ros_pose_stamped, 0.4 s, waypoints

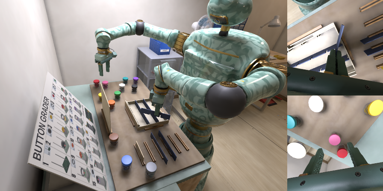R 515 -401 131, 0 0 -100, 76 65 0, 58. L 372 8 80, 0 1 -100, 69 72 1, 2. Base. Camera 729 470 552, -42 -72 -55, -89 45 9
right_pose: {position: {x: 0.5150, y: -0.4006, z: 0.1307}, orientation: {x: 0.416, y: 0.909, z: 0.001, w: 0.001}}
right_gripper: {position: 0.0580}
left_pose: {position: {x: 0.3718, y: 0.0075, z: 0.0798}, orientation: {x: -0.371, y: -0.928, z: -0.003, w: 0.000}}
left_gripper: {position: 0.0019}
base: {forward: 0.0000, left: 0.0000, turn_left: 0.000}

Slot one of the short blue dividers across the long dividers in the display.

left_pose: {position: {x: 0.3741, y: -0.0747, z: 0.0795}, orientation: {x: -0.159, y: -0.987, z: 0.001, w: -0.003}}
left_gripper: {position: 0.0038}
